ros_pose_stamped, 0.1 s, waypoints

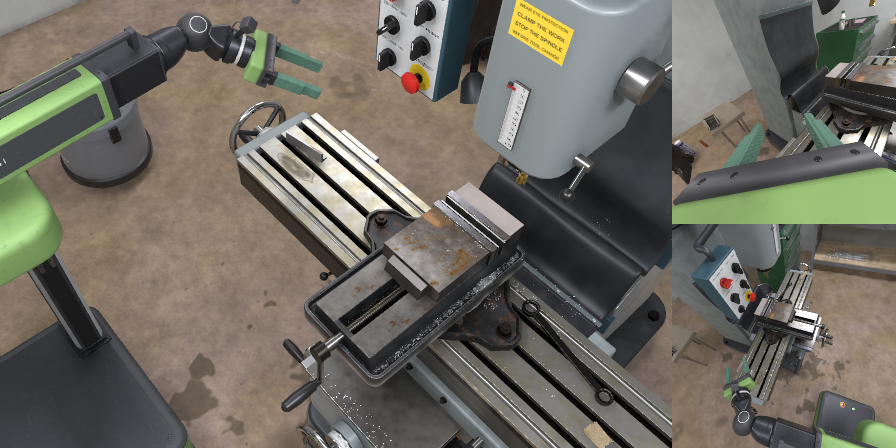R 154 784 1115, 60 67 -43, 75 -67 0, 70. Camera 995 102 2047, -45 40 -80, 65 76 1
pose: {position: {x: 0.1536, y: 0.7836, z: 1.1146}, orientation: {x: -0.772, y: -0.345, z: -0.487, w: 0.219}}
gripper: {position: 0.0700}

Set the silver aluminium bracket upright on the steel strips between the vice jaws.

pose: {position: {x: 0.1536, y: 0.7836, z: 1.0646}, orientation: {x: -0.771, y: -0.343, z: -0.491, w: 0.218}}
